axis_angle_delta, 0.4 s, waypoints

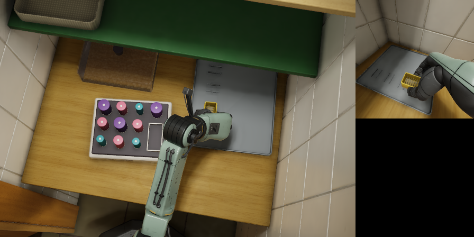R 623 122 941, 29 35 -89, 47 -86 -19, 19, tips 19 29 148, 20 82 150, 8 52 78, -14 50 70. Base. Camera 261 -8 2273, 21 15 -97, 57 -82 0

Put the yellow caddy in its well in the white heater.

position: -7.4 5.3 1.8; rotation: 0.22 0.21 -0.95 1.2; gripper: 0.5; thumb: 0.1 1.9 -0.5; index: 0.2 -1.9 -0.5; middle: 0.0 0.3 -0.2; ring: 0.0 0.1 -0.3
